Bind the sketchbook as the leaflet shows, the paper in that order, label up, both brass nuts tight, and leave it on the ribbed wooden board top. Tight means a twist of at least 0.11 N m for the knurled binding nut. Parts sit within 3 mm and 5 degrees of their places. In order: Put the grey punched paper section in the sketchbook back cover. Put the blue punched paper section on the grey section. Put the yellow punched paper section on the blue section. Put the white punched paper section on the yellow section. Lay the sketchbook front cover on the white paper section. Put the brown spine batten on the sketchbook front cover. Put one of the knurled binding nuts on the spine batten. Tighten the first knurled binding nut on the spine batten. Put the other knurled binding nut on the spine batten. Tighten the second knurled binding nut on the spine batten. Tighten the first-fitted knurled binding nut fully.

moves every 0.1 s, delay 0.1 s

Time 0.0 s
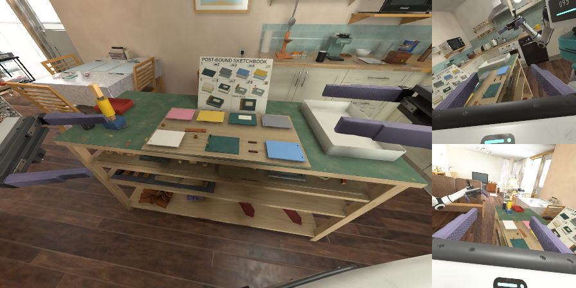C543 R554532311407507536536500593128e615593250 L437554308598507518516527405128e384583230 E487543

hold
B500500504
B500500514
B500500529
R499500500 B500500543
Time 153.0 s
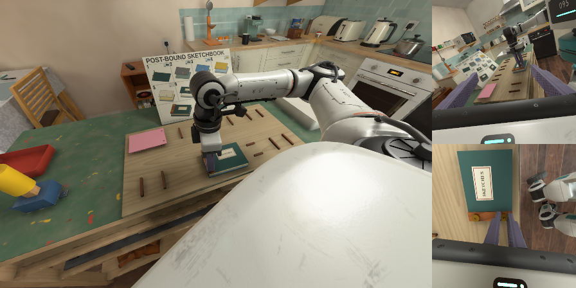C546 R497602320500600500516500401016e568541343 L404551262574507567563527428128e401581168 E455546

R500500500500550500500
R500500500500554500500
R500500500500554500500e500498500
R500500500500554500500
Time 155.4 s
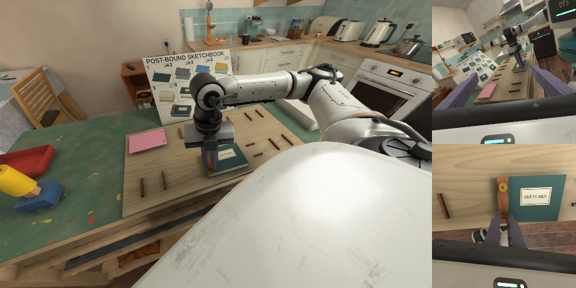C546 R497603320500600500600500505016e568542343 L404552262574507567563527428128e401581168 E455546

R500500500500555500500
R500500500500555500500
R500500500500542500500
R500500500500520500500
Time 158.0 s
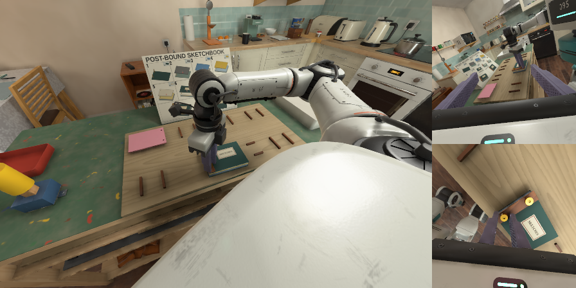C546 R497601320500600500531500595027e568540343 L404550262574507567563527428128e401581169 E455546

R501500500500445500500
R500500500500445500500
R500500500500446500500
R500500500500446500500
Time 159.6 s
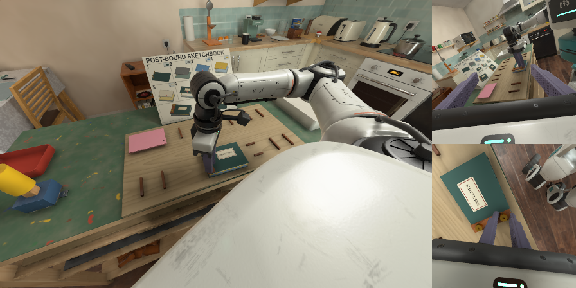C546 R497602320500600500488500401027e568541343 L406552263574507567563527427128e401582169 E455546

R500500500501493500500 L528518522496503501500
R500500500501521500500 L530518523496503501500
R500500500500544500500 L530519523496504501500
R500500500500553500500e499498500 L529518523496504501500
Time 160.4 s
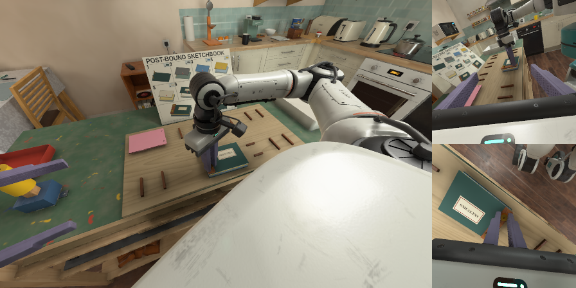C546 R497602320500600500427500431017e568541343 L431568283580516557554519418128e405588182 E455546

R500500500500555500500 L530518523496503501500
R500500500500554500500 L530518523496503501500
R500500500500554500500 L529519523496503501500
R500500500500555500500e500498500 L528519523496503501500
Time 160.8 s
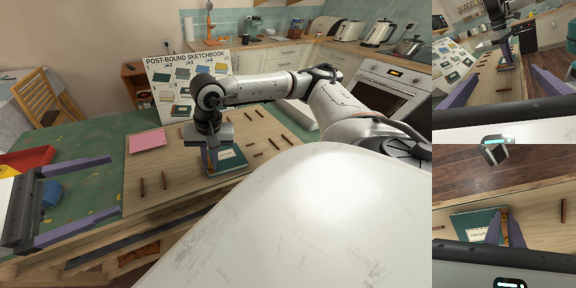C546 R497603320500600500400500507017e568542343 L444577293583521552549515414128e408591192 E455546

R500500500500555500500 L529519523496503502500
R500500500500555500500 L529518523497503502500
R500500500500555500500 L529518522496503501500
R500500500500554500500 L529518522496503501500
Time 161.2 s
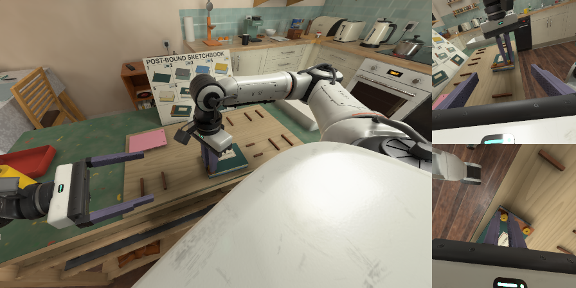C546 R497603320500600500439500579017e568542343 L457586304585525546544511411128e412592203 E455546

R500500500500554500500e500498500 L529518523496503501500
R500500500500555500500 L530519523496503501500
R500500500500555500500 L529519523496503501500
R500500500500555500500 L529518523496503501500
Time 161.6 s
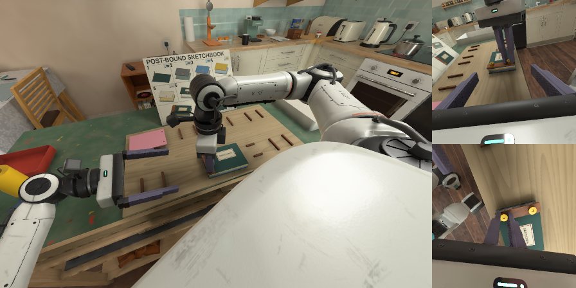C546 R497603320500600500517500599017e568542343 L470594314588529539539505408128e418592215 E455546

R500500500500555500500e500499500 L528517522496503502500
R500500500500554500500 L523514518497502502500
R500500500500554500500 L516511513498501501500
R500500500500555500500 L509506507
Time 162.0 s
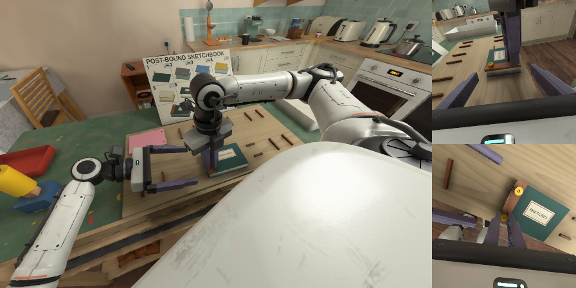C546 R497603320500600500584500554017e568542343 L482601323589532533534501406128e425589226 E455546

R500500500500555500500e499499500
R500500500500555500500 L500500500
R500500500500555500500
R500500500500554500500
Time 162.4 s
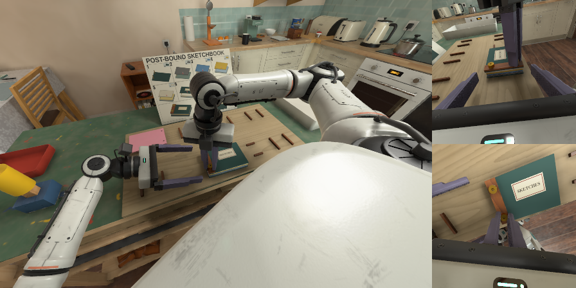C546 R497602320500600500596500473017e568541343 L485602325589532532534500406128e427588228 E455546

R500500500500550500500e499497500
R500500500500532500500
hold
hold
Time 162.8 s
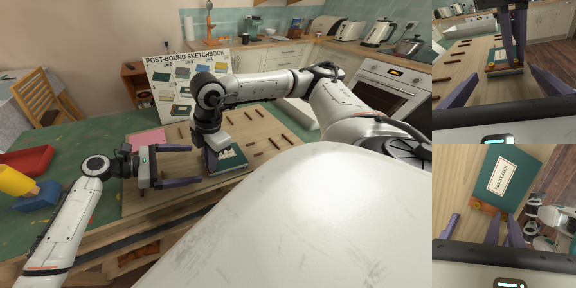C546 R497602320500600500558500419017e568541343 L484602325589533533534500406128e427588228 E455546

hold
R501500500500500500510 L504505502
R501500500500497500500 L509510504500500499495
R500500500500478500500 L511511504
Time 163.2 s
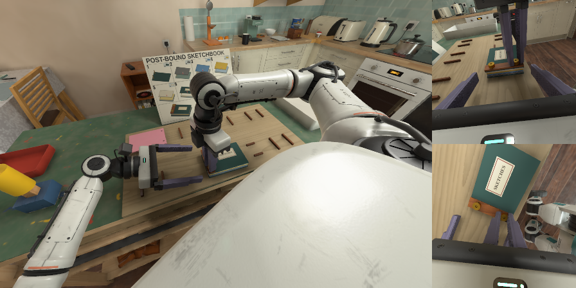C546 R497602320500600500557500418017e568541343 L485602325589532533534500406128e427588229 E455546

R500500500500458500500 L511510504
R500500500500450500500 L510507504
R500500500500448500500 L509505503
R500500500500448500500 L509503503501500499500
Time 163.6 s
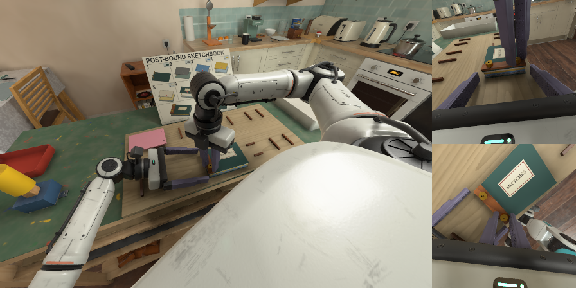C546 R497602320500600500590500457027e568541343 L490607327589532532534500406123e431589230 E455546

R500500500500448500500e499498500 L508501503501500499489
R500500500500448500500 L505500502
R500500500500448500500 L501501500500500500491
R500500500500448500500 L500501500
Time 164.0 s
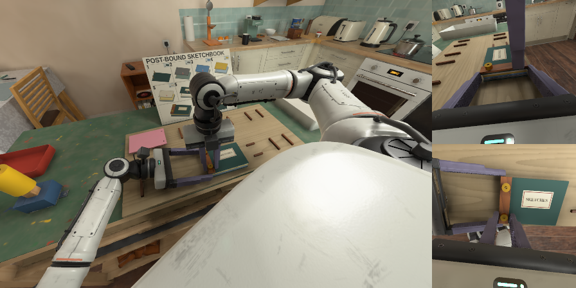C546 R497603320500600500594500534027e568541343 L493608328589531533534500406112e433590231 E455546

R500500500500448501500
R500500500500448501500e500497499
R500500501500448500500
R500500501500448500500
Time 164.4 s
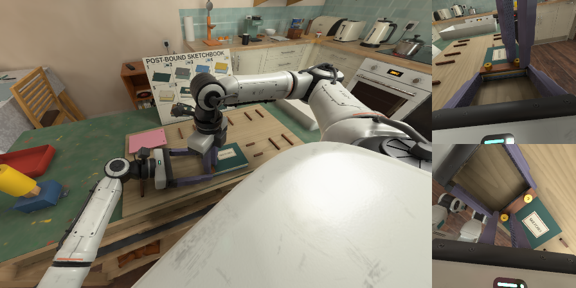C546 R497603320500600500541500591027e568542343 L493608328590530533534500406110e433590231 E455546

R500500500500448500500
R500500500500448500500
R500500500500448500500
R500500500500448500500
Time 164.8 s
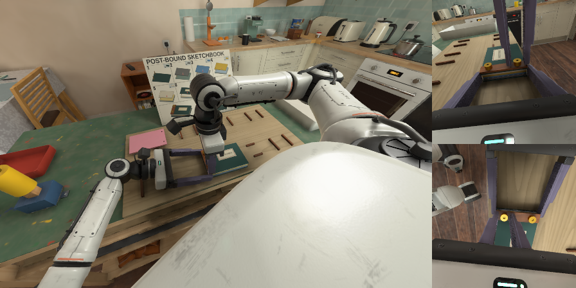C546 R497603320500600500464500593027e568542343 L493608328590530533534500406110e433590231 E455546

R500500500500448500500e499498500
R500500500500448500500
R500500500500449500500
R500500500500449500500
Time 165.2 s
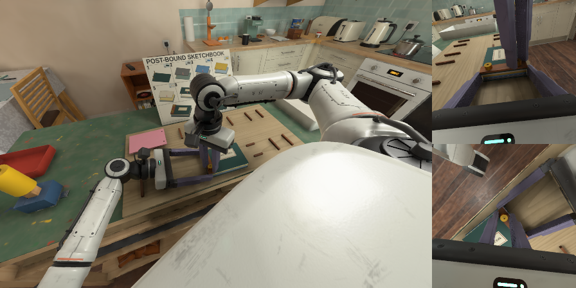C546 R497603320500600500408500540027e568542343 L493608328590530533534500406110e433590231 E455546

R500500500500448500500
R500500500500448500500e499498500
R500500501500448500500
R500500501500448500500
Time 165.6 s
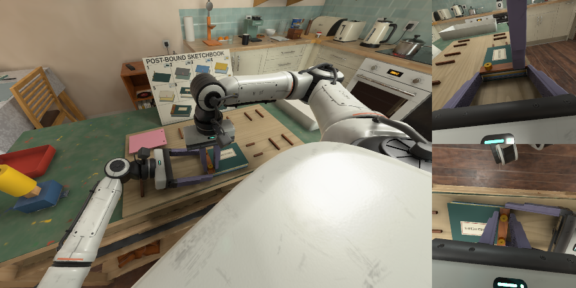C546 R497603320500600500407500463027e568541343 L493608328590530533534500406110e433590231 E455546

R500500500500448500500
R500500500500448500500
R500500500500452500500e498497500
R500500500500470500500
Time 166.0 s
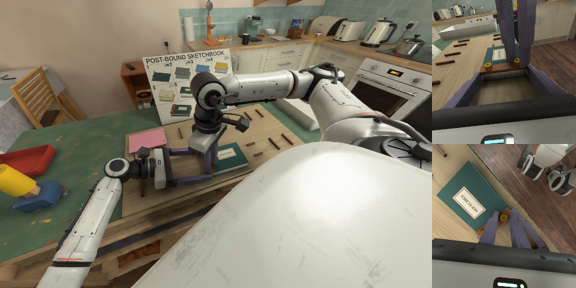C546 R497602320500600500462499408027e569542343 L493608328590530533534500406110e433590231 E455546

hold
hold
R500500500500500500473
hold
hold
